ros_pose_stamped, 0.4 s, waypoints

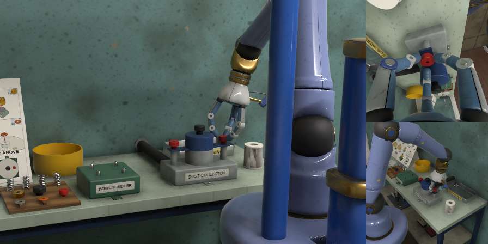R 440 32 117, 0 27 -96, -73 65 18, 29, tips 0 -22 146, 19 12 145, -20 11 146. Base. Camera -1069 747 521, 91 -36 -22, -36 -93 1
pose: {position: {x: 0.4399, y: 0.0315, z: 0.1174}, orientation: {x: -0.397, y: 0.908, z: 0.125, w: 0.053}}
gripper: {position: 0.0295}
thumb: {thumb_x: 0.0000, thumb_y: -0.0220, thumb_z: 0.1461}
index: {index_x: 0.0193, index_y: 0.0124, index_z: 0.1452}
middle: {middle_x: -0.0203, middle_y: 0.0115, middle_z: 0.1462}
base: {forward: 0.0000, left: 0.0000, turn_left: 0.000}

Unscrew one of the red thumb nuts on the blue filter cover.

pose: {position: {x: 0.4394, y: 0.0310, z: 0.1232}, orientation: {x: 0.073, y: 0.988, z: 0.134, w: -0.012}}
gripper: {position: 0.0333}
thumb: {thumb_x: 0.0000, thumb_y: -0.0240, thumb_z: 0.1461}
index: {index_x: 0.0208, index_y: 0.0124, index_z: 0.1462}
middle: {middle_x: -0.0215, middle_y: 0.0120, middle_z: 0.1467}
base: {forward: 0.0002, left: 0.0000, turn_left: 0.000}
